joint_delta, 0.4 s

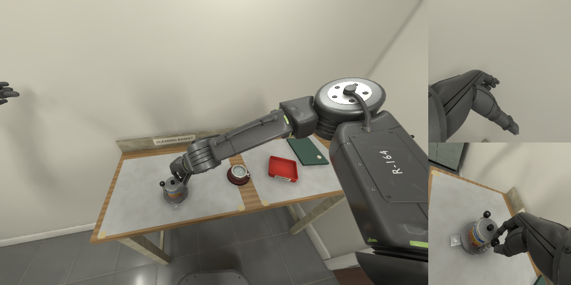R joints 105 14 -112 116 58 -46 68, 409 101 84, 0 0 -100, 61 79 0, 1, tips 6 29 105, 18 50 105, 6 37 61, -8 33 55, -18 34 48. L joints 144 105 -114 108 -103 42 -89, 500 502 366, 79 -58 -22, -58 -81 3, 81, tips 13 10 103, 18 -89 104, 3 -90 105, -11 -90 102, -24 -88 86. Torso joints 684. Base. Camera 135 0 518, 72 -3 -69, -3 -100 0

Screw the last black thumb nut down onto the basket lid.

R500500500500499499501499t509502499i495498498m500500499r500500500l500500500 B500500500
